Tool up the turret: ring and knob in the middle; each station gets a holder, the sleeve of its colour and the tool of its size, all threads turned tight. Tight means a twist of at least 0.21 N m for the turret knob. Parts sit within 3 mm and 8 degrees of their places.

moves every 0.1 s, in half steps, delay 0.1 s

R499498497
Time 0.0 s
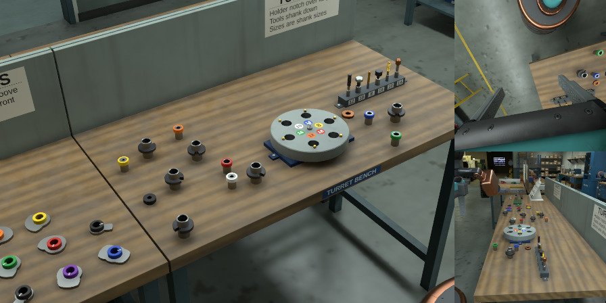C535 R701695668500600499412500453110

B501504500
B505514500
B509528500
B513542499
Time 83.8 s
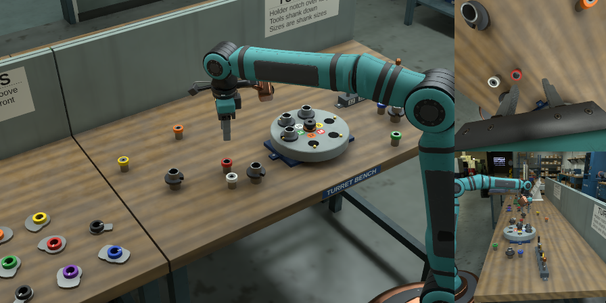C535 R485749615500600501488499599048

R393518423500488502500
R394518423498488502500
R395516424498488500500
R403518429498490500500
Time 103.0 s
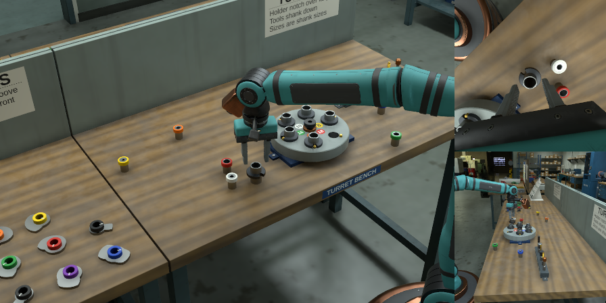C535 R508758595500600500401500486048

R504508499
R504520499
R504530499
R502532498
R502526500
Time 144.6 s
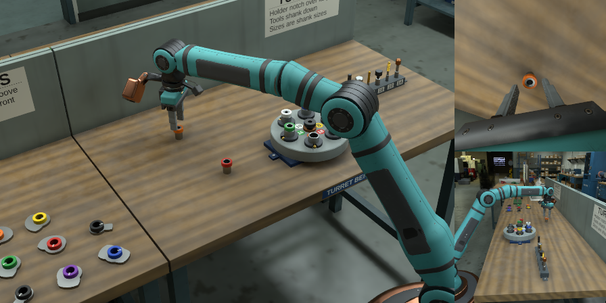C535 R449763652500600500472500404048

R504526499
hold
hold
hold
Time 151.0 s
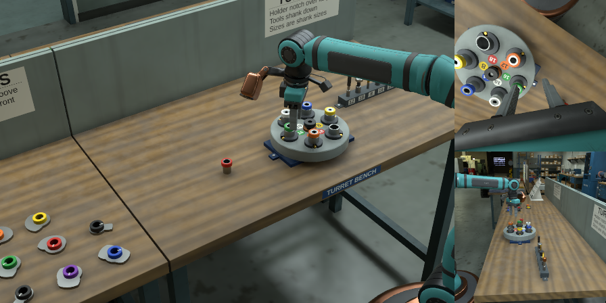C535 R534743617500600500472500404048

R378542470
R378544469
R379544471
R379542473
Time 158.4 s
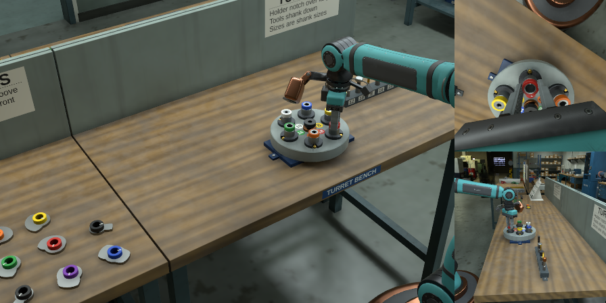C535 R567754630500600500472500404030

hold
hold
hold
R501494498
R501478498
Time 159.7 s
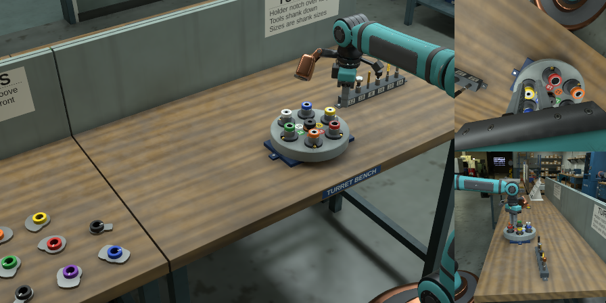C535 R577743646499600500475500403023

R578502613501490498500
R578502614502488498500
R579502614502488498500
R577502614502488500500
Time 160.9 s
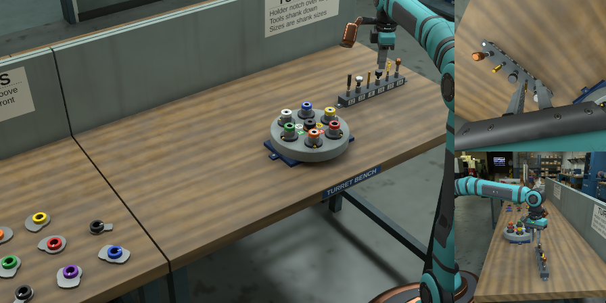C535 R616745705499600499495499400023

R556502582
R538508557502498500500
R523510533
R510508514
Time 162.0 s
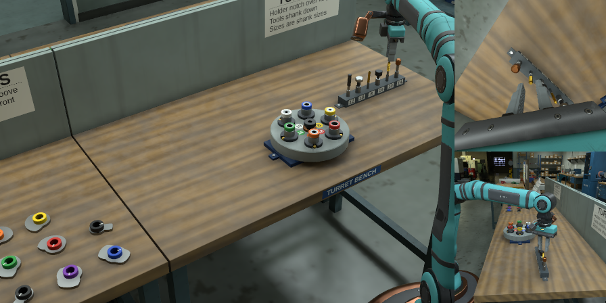C535 R626747720500600500497500400023

hold
hold
hold
R500514498
R500528496
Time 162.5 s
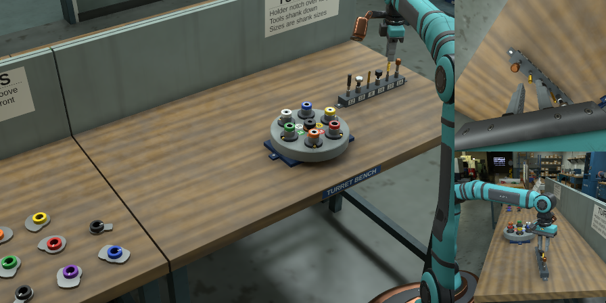C535 R626747719500600500497500400023

R500542496
R500542496
R500534498
R500524498
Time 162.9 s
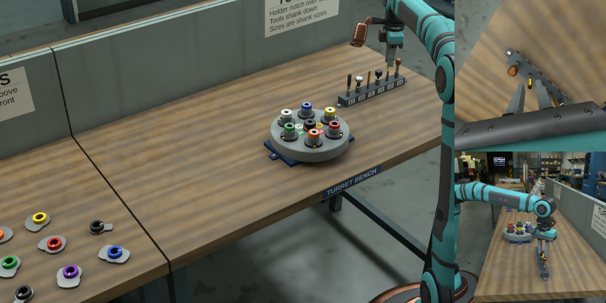C535 R626753719500600500497500400023

hold
hold
R498498496
R498498496500500500477
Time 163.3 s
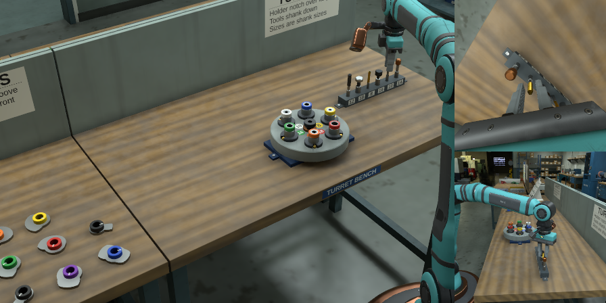C535 R626757719500600500497500400023

hold
hold
hold
R500494498
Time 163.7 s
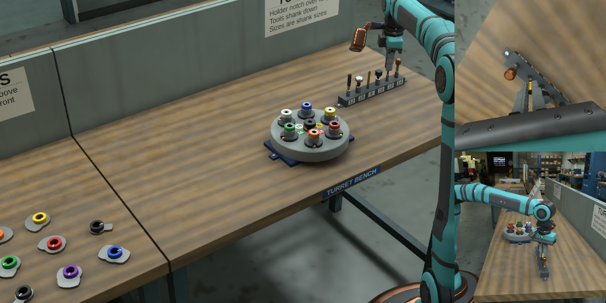C535 R626757719500600500497500400009

R500478498
R500454498
R498418496
R494388492
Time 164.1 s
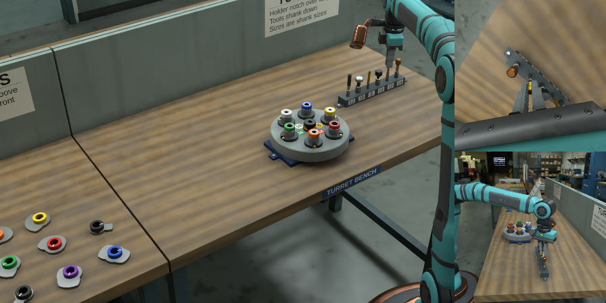C535 R626753719500600500497500400008

R482372484
R467372473
R445390455
R426410440
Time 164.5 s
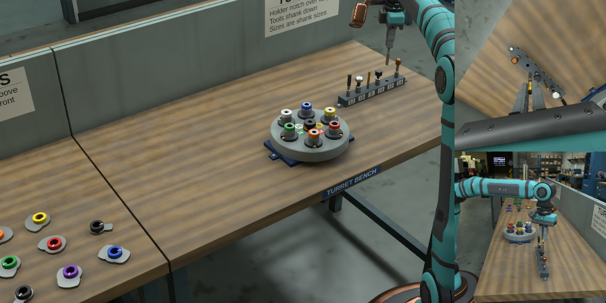C535 R622732717500600500497500400008

R408440426
R400466419
R393490417
R391500415
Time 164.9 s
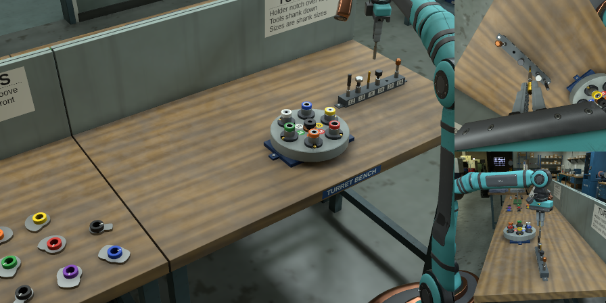C535 R607723705500600500497500400008

R391508415
R391510413
R391510414
R391510414
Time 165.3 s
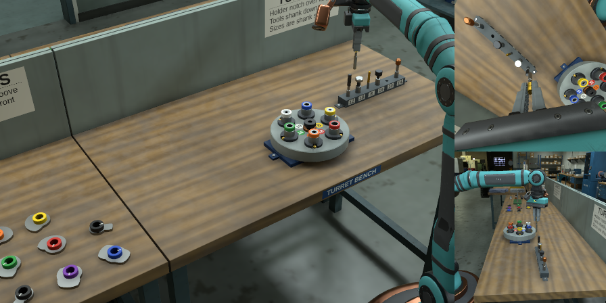C535 R589724691500600500497500400008

R393510416
R393510416
R393510415
R393510416
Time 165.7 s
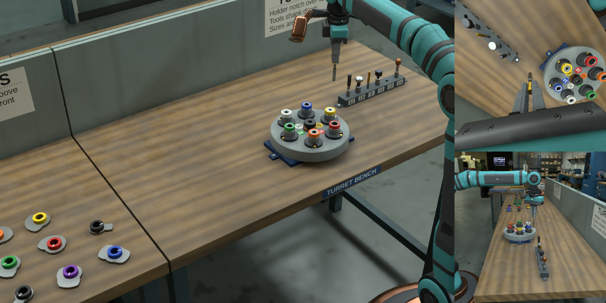C535 R570727677500600500497500400008

R393510416
R393510415
R393510416
R395510417
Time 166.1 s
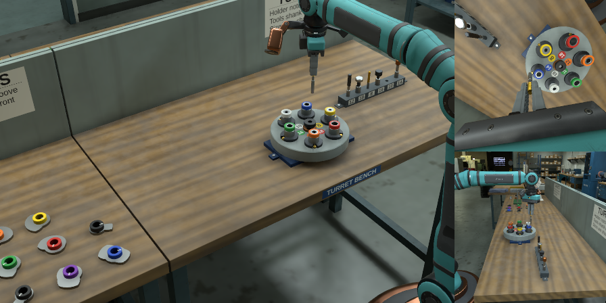C535 R552729663501600500497500400008

R407510427
R422510439
R447512458
R467514473
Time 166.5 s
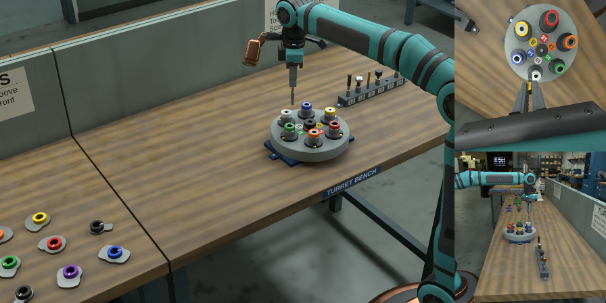C535 R536731651500600501497501400008

R486510486
R496504494
hold
hold
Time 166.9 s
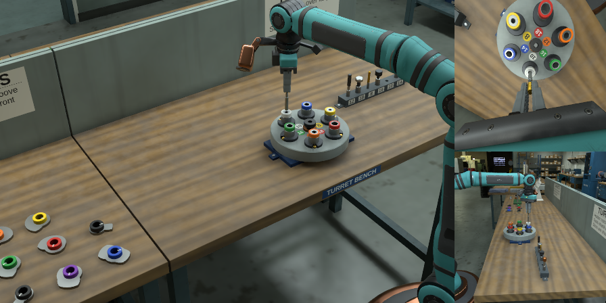C535 R533733648500600500497500400008

hold
hold
R504498500
R506498500
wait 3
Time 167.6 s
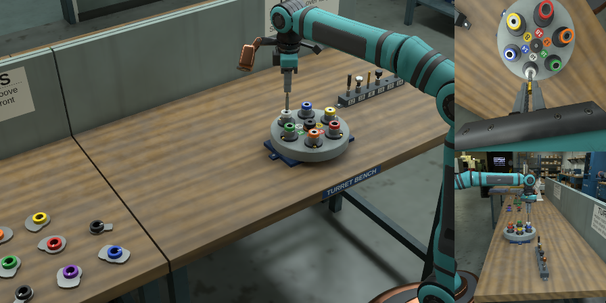C535 R533733648500600500497500400008

R500500498
R498506498
R498514498
R500522498
R502534498
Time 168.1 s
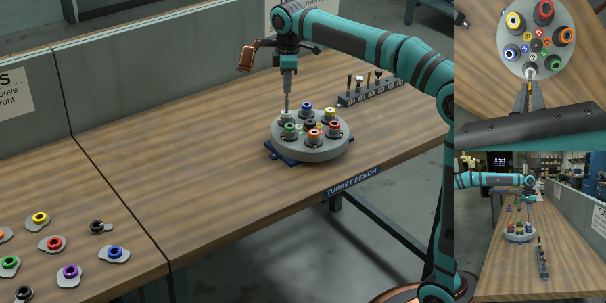C535 R533734648500600500497500400008

R502544498
R502540500
R502530500
hold
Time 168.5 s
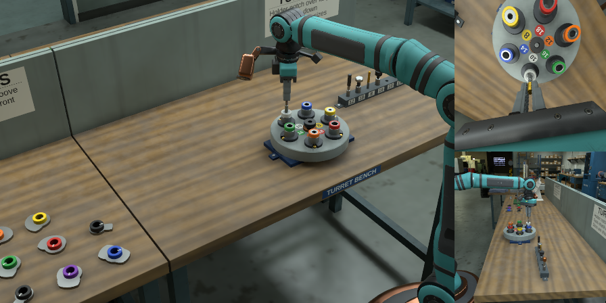C535 R533740648500600500497500400008

hold
hold
hold
R502498498500500500515
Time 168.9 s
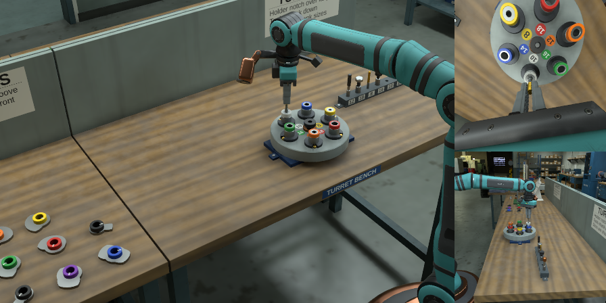C535 R533743648500600500497500400008

hold
hold
hold
R502488500
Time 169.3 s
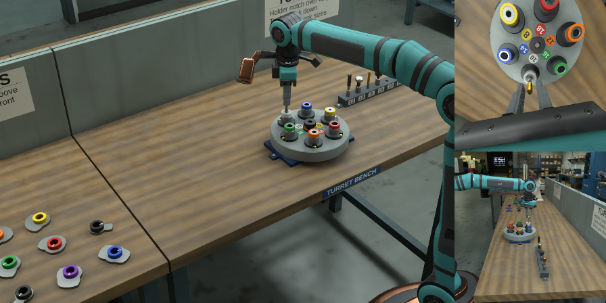C535 R533743648500600500497500400023

R502468500
R506438502
R512406508
R533404521500500500516
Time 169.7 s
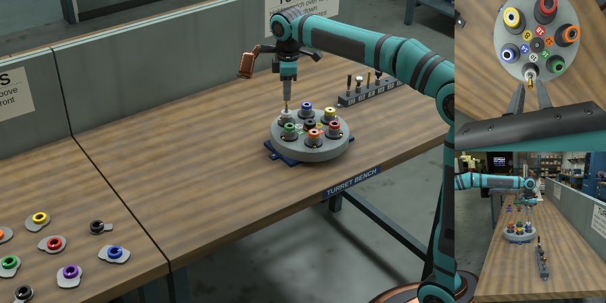C535 R533737649500600500497500400023

R557426544
R582464564
R598496577
R604518581
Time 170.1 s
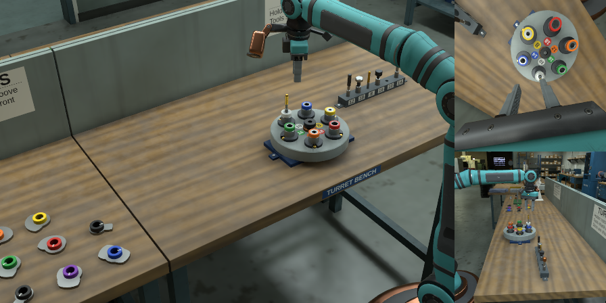C535 R543726657500600500497500400039

R606528583
R604532583
R604532583
R604532584
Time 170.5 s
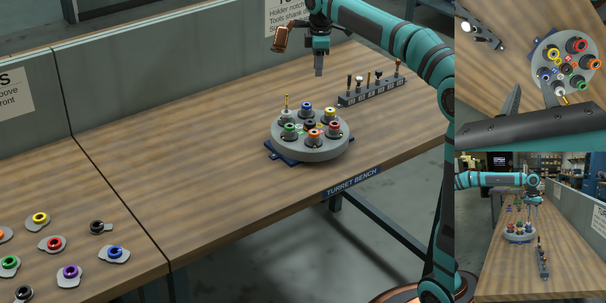C535 R560731671499600500497500400039

R604530584
R604530584
R604530584
R602532584
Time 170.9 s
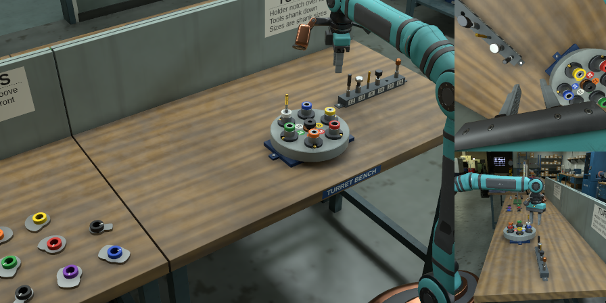C535 R578736685499600500497500400039

R600536582
R588542570
R567556552
R543556531
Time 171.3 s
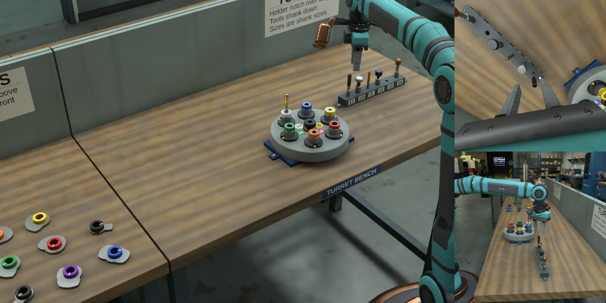C535 R594743699499600500497500400039

R520548516
R506530504
R500514500
hold
